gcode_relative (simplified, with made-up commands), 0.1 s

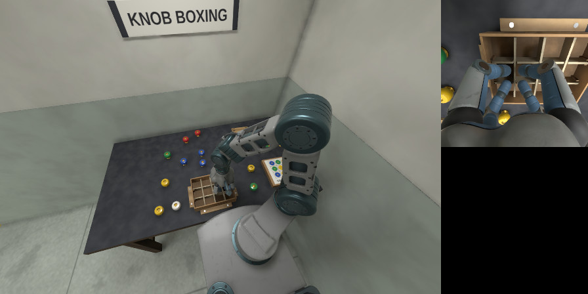R 317 36 53, 1 0 -100, 74 67 0, 26, tips 0 -22 157, 23 0 157, 0 23 157, -22 0 157. Base. Camera 13 140 741, 61 -19 -77, -30 -95 0

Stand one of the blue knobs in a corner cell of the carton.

G91 G1 X4.5 Y-5.6 Z10.8 A0.0 B0.0 C-0.7 S41.1
M100 (thumb) 0.0 -5.9 0.1
M100 (index) 6.0 0.0 0.4
M100 (middle) 0.0 5.9 0.5
M100 (ring) -5.9 0.0 0.5
